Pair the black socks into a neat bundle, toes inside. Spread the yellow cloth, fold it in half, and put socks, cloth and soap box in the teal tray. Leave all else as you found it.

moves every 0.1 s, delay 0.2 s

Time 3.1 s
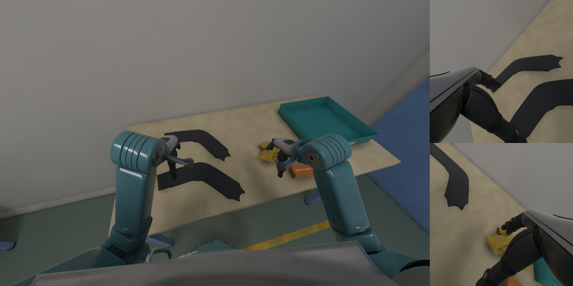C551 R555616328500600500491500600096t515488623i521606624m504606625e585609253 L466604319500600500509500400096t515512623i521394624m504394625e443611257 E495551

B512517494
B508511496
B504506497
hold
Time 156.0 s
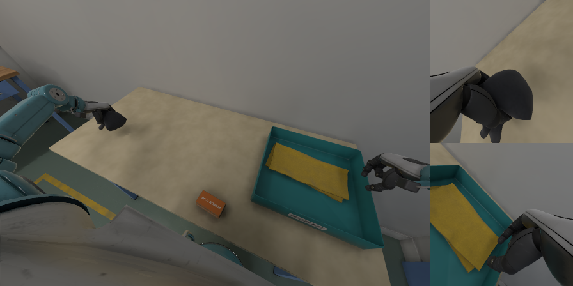C551 R611600301500600500532500595018t515524624i515569625m507544574e628552209 L377616378500600500470500404015t516467623i522437625m504436625e379568286 E524551

L528477493
L538472489
L545474486500501500500
L549478484500503500500
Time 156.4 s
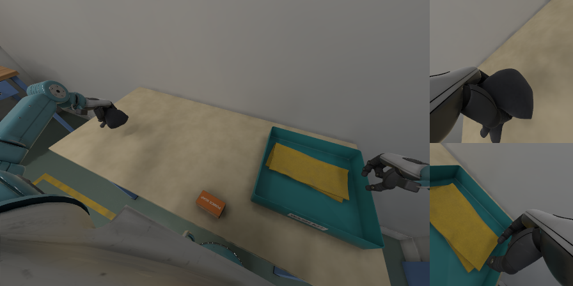C551 R611600301500600500532500595018t515524624i515569625m507544574e628552209 L385609376500600500470500404015t516467623i522437625m504436625e379570283 E524551

L551484483499503499500
L552489483499503499500
L554494482499504499500
L554497482500504499500
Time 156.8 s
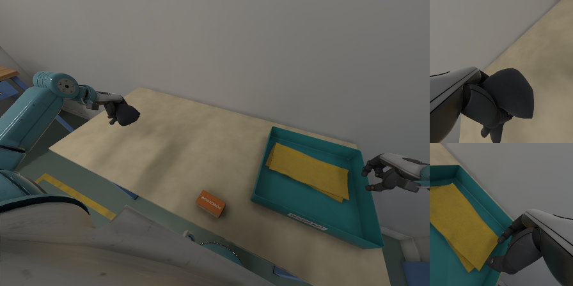C551 R611600301500600500532500595018t515524624i515569625m507544574e628552209 L407600370500600500468500405015t516467623i522437625m504436625e379571281 E524551

L553499481500504500500
L553500481500504500500
L554499481500504499500e501487517
L554499481500503499500e504485523
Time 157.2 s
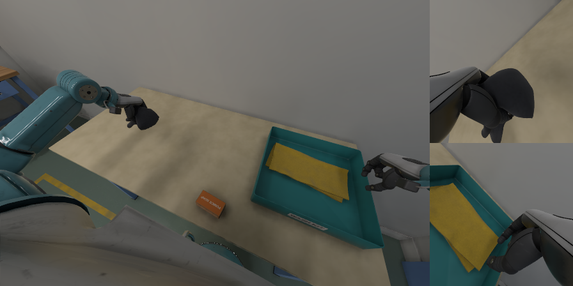C551 R611600301500600500532500595018t515524624i515569625m507544574e628552209 L430599362499600500463499407015t517467623i522437625m504436625e379570284 E524551

L553499481499503499500e510493526
L553499481499503499500e521510528
L553500480500504499500
L554500479500504499500
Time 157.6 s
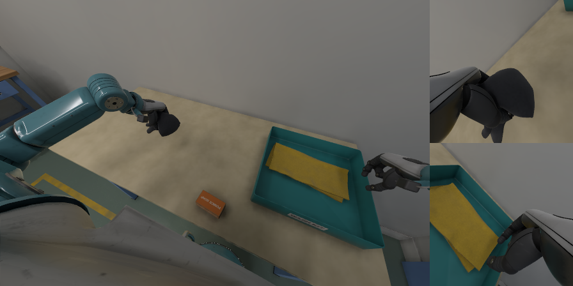C551 R611600301500600500532500595018t515524624i515569625m507544574e628552209 L452599354499600500459499409015t517467623i522437625m504437625e384568295 E524551

L554499479500504499500e542527527
L553499478500504499500
L551500476500504499500
L551500475499504500500
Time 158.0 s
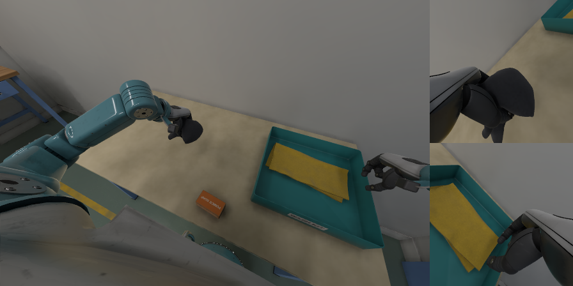C551 R611600301500600500532500595018t515524624i515569625m507544574e628552209 L476599345500600500454500411015t518467623i522437625m504437625e402580307 E524551

L551500475499504500500
L551501475500504500500
L551501475500503500500
L551501474500503500500
